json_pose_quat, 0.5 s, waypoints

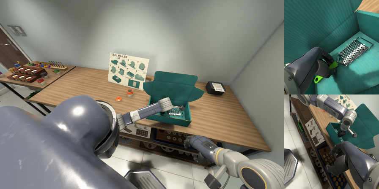R 338 -25 141, 0 0 -100, 44 90 0, 40, tips 15 20 124, 21 75 125, 4 74 125, -13 75 121, -27 77 110. L 534 237 18, 0 0 -100, -87 -50 0, 16, tips 14 -28 125, 21 -60 125, 4 -57 126, -13 -54 121, -28 -55 109. Base. Head 43 45. Camera 92 57 641, 52 49 -70, 69 -73 0
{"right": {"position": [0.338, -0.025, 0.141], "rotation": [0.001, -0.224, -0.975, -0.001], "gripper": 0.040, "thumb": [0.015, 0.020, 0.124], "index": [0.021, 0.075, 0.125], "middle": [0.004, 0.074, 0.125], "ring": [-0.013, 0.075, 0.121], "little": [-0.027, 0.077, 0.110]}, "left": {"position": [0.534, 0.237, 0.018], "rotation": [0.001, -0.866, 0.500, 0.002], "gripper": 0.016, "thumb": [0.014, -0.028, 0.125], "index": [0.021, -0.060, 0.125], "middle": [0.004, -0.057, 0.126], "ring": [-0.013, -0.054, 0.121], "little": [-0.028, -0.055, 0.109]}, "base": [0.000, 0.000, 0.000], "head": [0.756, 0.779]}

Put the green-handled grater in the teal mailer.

{"right": {"thumb": [0.015, 0.019, 0.124]}, "left": {"position": [0.535, 0.237, 0.018], "gripper": 0.019, "thumb": [0.014, -0.026, 0.125], "index": [0.021, -0.063, 0.125], "middle": [0.004, -0.060, 0.126], "ring": [-0.013, -0.057, 0.122], "little": [-0.028, -0.057, 0.109]}}
